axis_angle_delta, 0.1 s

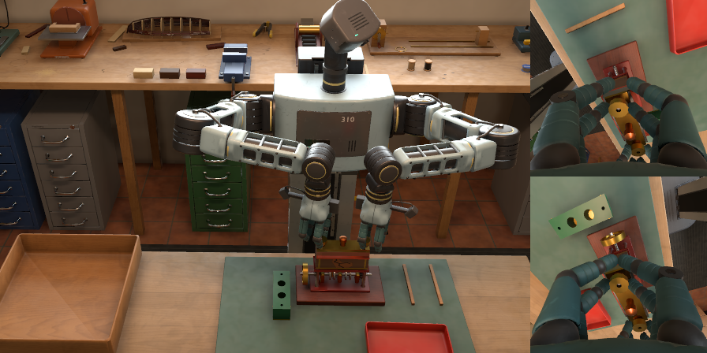R 407 -55 1037, 0 0 -100, -94 34 0, 0, tips 19 -8 127, 19 7 126, -19 18 131, -19 -17 131. L 419 84 1037, 0 0 -100, 94 -34 0, 13, tips 19 17 130, 19 -12 128, -19 -19 131, -19 19 131. Base. Camera 1526 -147 2026, -81 -2 -59, -2 100 0

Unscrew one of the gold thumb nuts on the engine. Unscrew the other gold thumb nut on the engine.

right position: 1.1 0.0 0.0; rotation: 0.00 0.00 1.00 36.5; thumb: 0.0 2.1 -1.4; index: 0.0 -3.0 -2.5; middle: 0.0 -4.5 -3.4; ring: 0.0 4.5 -3.4
left position: -1.1 0.0 -0.1; rotation: 0.00 0.00 1.00 36.0; gripper: 0.0; thumb: 0.0 -3.1 -2.1; index: 0.0 4.0 -3.5; middle: 0.0 4.8 -3.8; ring: 0.0 -4.8 -3.8
base: 0.0 0.0 0.0
